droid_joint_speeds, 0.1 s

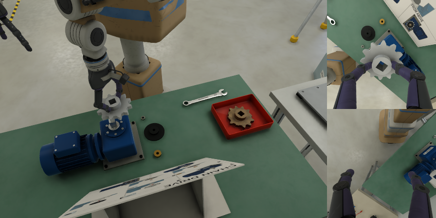R joints 122 24 -103 107 -82 27 82, 362 -191 339, 0 0 -100, 0 100 0, 126, tips 0 -74 146, 0 74 147. L joints 113 26 -114 116 -69 13 6, 343 204 234, -1 0 -100, 99 14 -1, 39, tips 0 29 145, 0 -27 146. Torso joints 656. Base. Camera 604 595 718, -51 -38 -77, -54 84 -6

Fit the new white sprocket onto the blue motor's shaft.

[0.02, 0.00, 0.01, 0.00, -0.02, 0.03, 0.00, 0.00, 0.000, 0.000, 0.000, 0.000, 0.000, 0.000, -0.05, -0.21, -0.11, -0.29, 0.13, 0.04, -0.67, 0.81, 0.000, 0.000, 0.000, 0.000, 0.000, 0.000, -0.010, 0.000, 0.000, 0.00]
